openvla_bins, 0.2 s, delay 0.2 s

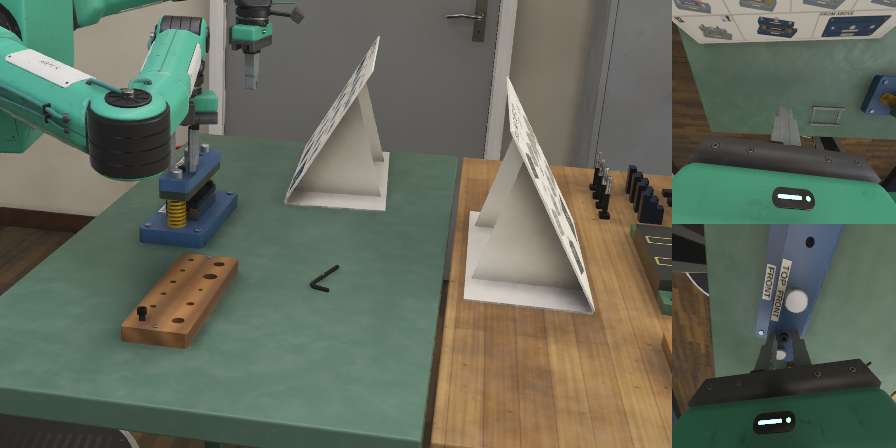R -257 -100 1602, -6 94 34, 96 -4 27, 22. L -174 -289 1972, -5 94 33, -27 31 -91, 0. Base. Camera 582, 5 -94 -34

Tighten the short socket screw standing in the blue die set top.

128 125 127 132 62 105 41 128 128 128 128 128 128 0 128 128 128
